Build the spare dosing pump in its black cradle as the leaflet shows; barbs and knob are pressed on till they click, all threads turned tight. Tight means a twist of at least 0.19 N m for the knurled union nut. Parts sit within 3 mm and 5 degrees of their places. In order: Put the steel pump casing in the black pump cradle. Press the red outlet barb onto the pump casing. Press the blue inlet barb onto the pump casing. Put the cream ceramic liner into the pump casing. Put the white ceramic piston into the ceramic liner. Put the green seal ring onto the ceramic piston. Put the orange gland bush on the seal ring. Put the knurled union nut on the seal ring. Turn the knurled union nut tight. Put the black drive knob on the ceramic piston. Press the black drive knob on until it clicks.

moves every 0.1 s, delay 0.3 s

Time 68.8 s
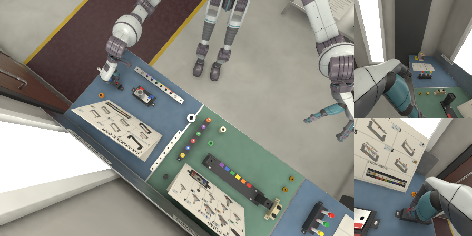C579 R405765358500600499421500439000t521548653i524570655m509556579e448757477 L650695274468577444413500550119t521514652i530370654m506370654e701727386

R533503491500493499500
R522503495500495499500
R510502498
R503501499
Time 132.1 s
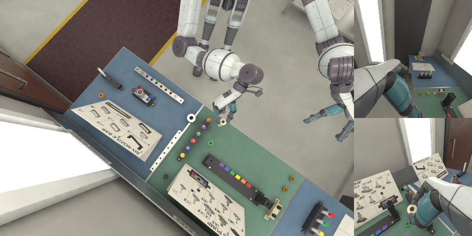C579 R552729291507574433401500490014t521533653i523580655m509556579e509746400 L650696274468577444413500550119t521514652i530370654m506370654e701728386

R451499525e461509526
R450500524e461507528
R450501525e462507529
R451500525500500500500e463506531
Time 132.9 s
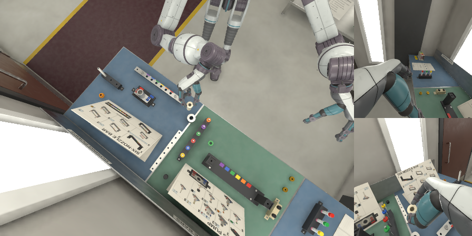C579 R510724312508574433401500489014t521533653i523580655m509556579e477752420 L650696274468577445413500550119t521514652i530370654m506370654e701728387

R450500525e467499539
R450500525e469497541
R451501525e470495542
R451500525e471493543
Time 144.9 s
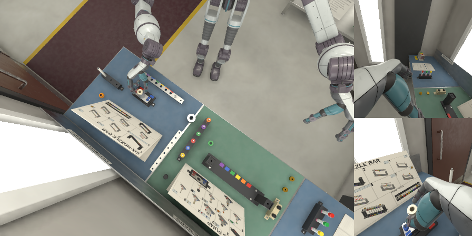C579 R442761341508574434401501489026t521526653i522590655m509555593e444755488 L650695274468577444413500550119t521514652i530370654m506370654e701728386

R475487530500505500500t500504500i501494500
R465491529501506500500t500504500i500495500
R461495529501507500500t500504500i500497500e491485527
R460496528500508500500t500502499i500497499e493485526
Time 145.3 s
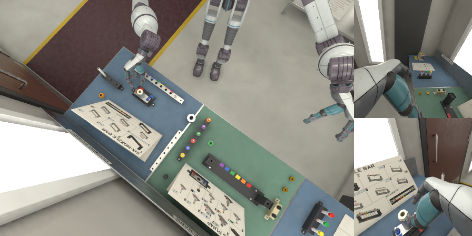C579 R438755351506574433400500492019t521531653i522585655m509555593e441751496 L650695274468577444413500550119t521514652i530370654m506370654e701728386

R460497529500508500500t500507498i501492498m500500498e495487525
R461498529501508500500t500499500i500499500m500500501e497489524
R461501529501509501500t500504499i500496499m500500499e499491523
R461500528500509501500t501509498i501492498m500500496e501493521
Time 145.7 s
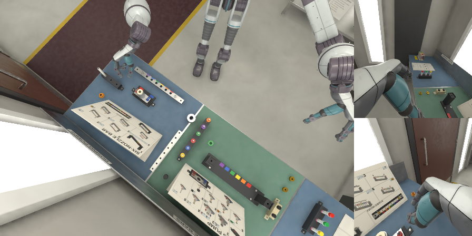C579 R421752363499574433400501502013t521534653i523580654m509555593e437744508 L650695274468577444413500550119t521514652i530370654m506370654e701728387

R461501529501508500500t500499501i499503501m500500501e502494520
R461500528501508500500m500500502e502495518
R465499525500508501500i499508502e503496515
R470501522500507501500e503498512
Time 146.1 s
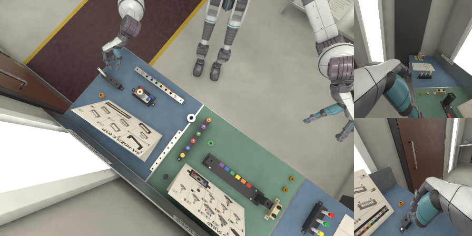C579 R403752376491574434401501514002t522541651i524573653m509555590e436740519 L650696274468577445413500550119t521514652i530370654m506370654e701728387

R477500517500505501500
R485501511501503500500
R493500505
R497500502500501501500
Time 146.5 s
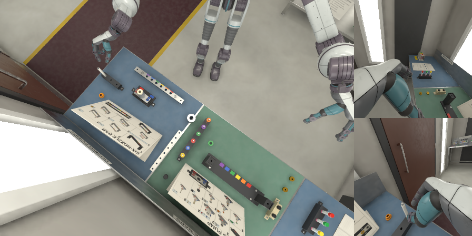C579 R388752386484574435403501524012t521536653i523581655m509555593e437738526 L650695274468577444413500550119t521514652i530370654m506370654e701728387

hold
hold
hold
hold
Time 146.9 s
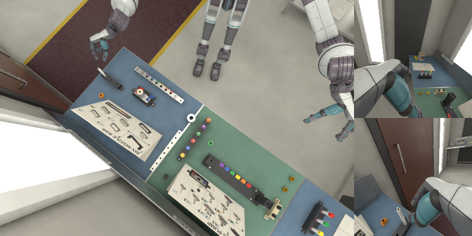C579 R385752388483575436403500526012t521535653i523581655m509555593e438738528 L650695274468577444413500550119t521514652i530370654m506370654e701728386

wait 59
R499504494
R497509487
R496513481e495502482
R495514478500501499500e494502480
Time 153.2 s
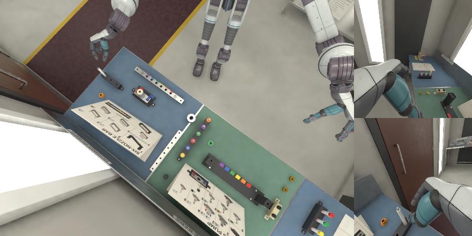C579 R385752388482574436403500526012t521535653i523581655m509555593e438738527 L650695274468577444413500550119t521514652i530370654m506370654e701728386

R495513480
R496511483t500503500i500497500
R497509486t500506500i500494500
R497507488t500506500
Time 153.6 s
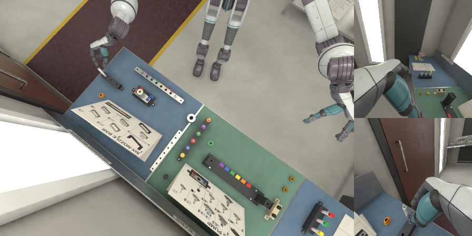C579 R383758380483575436404501527012t521535653i523581655m509555593e436739521 L650695274468577444413500550119t521514652i530370654m506370654e701728386

R498505493t500505500i501493500
Rt500505500i501494500
Rt500505500i501494500
Rt500503499i500496499
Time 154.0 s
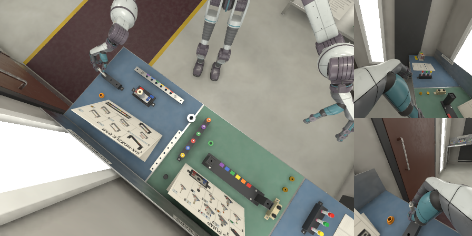C579 R382762374483575436404501527004t521541653i524575655m509555593e436742514 L650695274468577444413500550119t521514652i530370654m506370654e701728386

Rt501508497i501491496m500500497
R500500500t502513495i503486494m500499496
Rt502515495i503485494
Rm500500496
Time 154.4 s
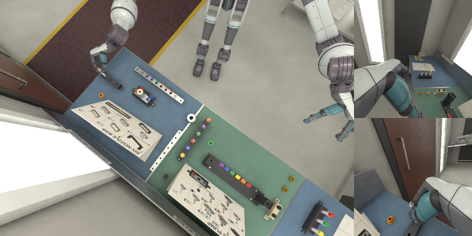C579 R382762374482575436404501527001t521542654i524572656m509555593e436742513 L650695274468577444413500550119t521514652i530370654m506370654e701728386

Rm500500496
Rm500500496
Rm500500496
hold
